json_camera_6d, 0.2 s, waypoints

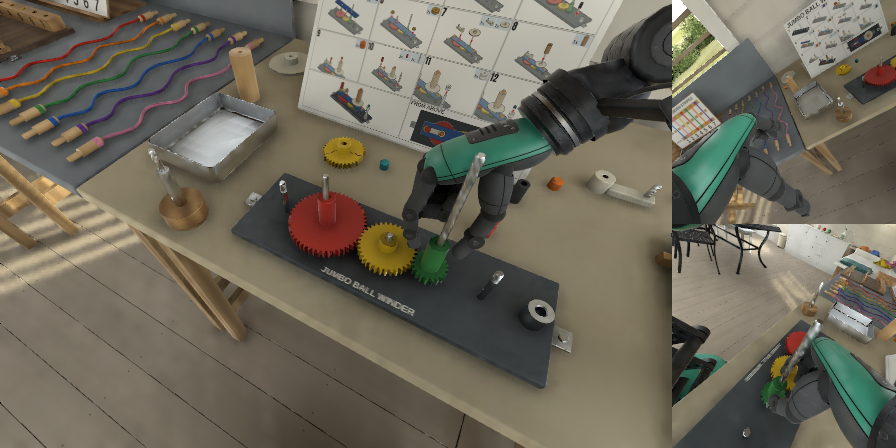R 109 19 339, -11 83 55, -97 -21 12, 19, tips 16 23 124, 15 70 126, 6 43 71, -10 40 63, -22 41 56. L -448 -131 164, 9 64 77, -44 72 -55, 96, tips 15 12 123, 21 -106 124, 4 -106 125, -13 -107 122, -28 -104 102. Base. Head 0 34. Camera 355, 0 -61 -79
{"right": {"position": [0.109, 0.019, 0.339], "rotation": [-0.214, 0.518, -0.828, -0.970, -0.210, 0.120], "gripper": 0.019, "thumb": [0.016, 0.023, 0.124], "index": [0.015, 0.070, 0.126], "middle": [0.006, 0.043, 0.071], "ring": [-0.010, 0.040, 0.063], "little": [-0.022, 0.041, 0.056]}, "left": {"position": [-0.448, -0.131, 0.164], "rotation": [0.896, 0.285, -0.342, -0.436, 0.716, -0.546], "gripper": 0.096, "thumb": [0.015, 0.012, 0.123], "index": [0.021, -0.106, 0.124], "middle": [0.004, -0.106, 0.125], "ring": [-0.013, -0.107, 0.122], "little": [-0.028, -0.104, 0.102]}, "base": [0.000, 0.000, 0.000], "head": [0.001, 0.601]}

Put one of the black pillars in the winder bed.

{"right": {"position": [0.111, 0.014, 0.342], "rotation": [-0.214, 0.518, -0.828, -0.970, -0.210, 0.120], "gripper": 0.018, "thumb": [0.015, 0.023, 0.124], "index": [0.016, 0.071, 0.126], "middle": [0.006, 0.043, 0.072], "ring": [-0.010, 0.040, 0.065], "little": [-0.022, 0.041, 0.058]}, "left": {"position": [-0.447, -0.131, 0.163], "rotation": [0.897, 0.285, -0.338, -0.434, 0.715, -0.548], "gripper": 0.096, "thumb": [0.015, 0.012, 0.123], "index": [0.021, -0.106, 0.124], "middle": [0.004, -0.106, 0.125], "ring": [-0.013, -0.107, 0.122], "little": [-0.028, -0.104, 0.102]}, "base": [0.000, -0.001, 0.000], "head": [-0.015, 0.603]}
